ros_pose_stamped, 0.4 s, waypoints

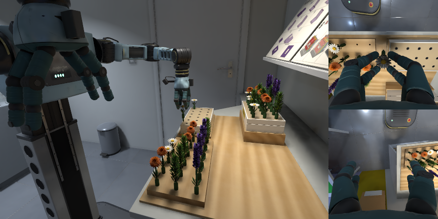R 438 -251 346, 0 0 -100, 0 100 0, 112, tips 19 -66 131, 19 66 131, -19 66 131, -19 -66 131. L 436 295 176, 1 -1 -100, -9 100 -1, 17, tips 19 16 130, 19 -17 130, -19 -14 130, -19 16 130. Base. Camera 685 -422 413, -41 85 -32, 91 42 -6
right_pose: {position: {x: 0.4382, y: -0.2511, z: 0.3463}, orientation: {x: 0.000, y: -1.000, z: 0.000, w: 0.001}}
right_gripper: {position: 0.1117}
right_thumb: {thumb_x: 0.0186, thumb_y: -0.0659, thumb_z: 0.1311}
right_index: {index_x: 0.0186, index_y: 0.0657, index_z: 0.1312}
right_middle: {middle_x: -0.0186, middle_y: 0.0657, middle_z: 0.1312}
right_ring: {ring_x: -0.0186, ring_y: -0.0657, ring_z: 0.1312}
left_pose: {position: {x: 0.4359, y: 0.2948, z: 0.1758}, orientation: {x: -0.045, y: 0.999, z: -0.003, w: 0.003}}
left_gripper: {position: 0.0169}
left_thumb: {thumb_x: 0.0193, thumb_y: 0.0163, thumb_z: 0.1297}
left_index: {index_x: 0.0186, index_y: -0.0168, index_z: 0.1302}
left_middle: {middle_x: -0.0186, middle_y: -0.0142, middle_z: 0.1299}
left_ring: {ring_x: -0.0186, ring_y: 0.0162, ring_z: 0.1302}
base: {forward: 0.0000, left: 0.0000, turn_left: 0.000}

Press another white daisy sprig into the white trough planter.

right_pose: {position: {x: 0.4383, y: -0.2506, z: 0.3464}, orientation: {x: 0.000, y: -1.000, z: 0.000, w: 0.001}}
right_thumb: {thumb_x: 0.0186, thumb_y: -0.0658, thumb_z: 0.1312}
left_pose: {position: {x: 0.4230, y: 0.4547, z: 0.1750}, orientation: {x: -0.045, y: 0.999, z: 0.001, w: 0.001}}
left_gripper: {position: 0.0022}
left_thumb: {thumb_x: 0.0190, thumb_y: 0.0132, thumb_z: 0.1288}
left_index: {index_x: 0.0186, index_y: -0.0095, index_z: 0.1276}
left_middle: {middle_x: -0.0186, middle_y: -0.0085, middle_z: 0.1282}
left_ring: {ring_x: -0.0186, ring_y: 0.0089, ring_z: 0.1276}
base: {forward: 0.0000, left: -0.0001, turn_left: 0.000}
